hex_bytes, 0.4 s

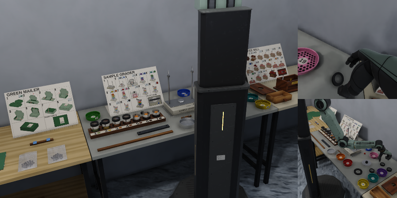R 542 875 2121, 0 100 1, -9 -1 100, 81, tips 19 6 148, 31 106 150, 8 106 150, -13 48 80. Base. Camera 957, -3 42 91, 100 6 0

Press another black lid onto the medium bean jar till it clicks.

7FE8078DE8008008006327FF8598008007BE8007FD7C3800800800800800800800
